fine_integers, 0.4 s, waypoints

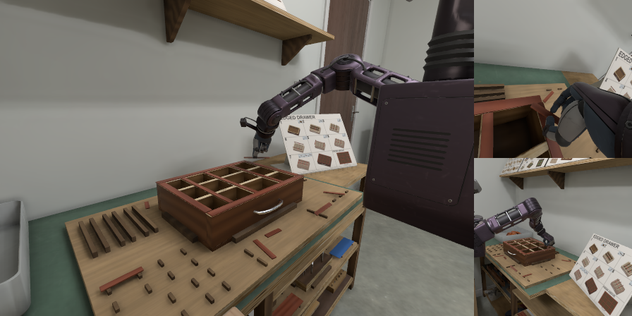R 554 -12 122, 12 15 -98, 80 -60 0, 3, tips 15 27 91, 15 47 92, 5 38 53, -9 36 47, -18 35 43. Base. Camera -71 466 322, 82 -52 -25, -54 -84 0
55385,-1162,12166,-27237,-13611,-2654,309,1468,2674,9070,1540,4696,9201,533,3789,5280,-854,3567,4679,-1816,3484,4267,0,0,0

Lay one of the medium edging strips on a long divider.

51940,6877,12013,-23016,-19191,-2418,59,1545,3360,8768,1643,4104,8890,534,3792,5273,-865,3589,4647,-1783,3483,4268,-4,2,-3
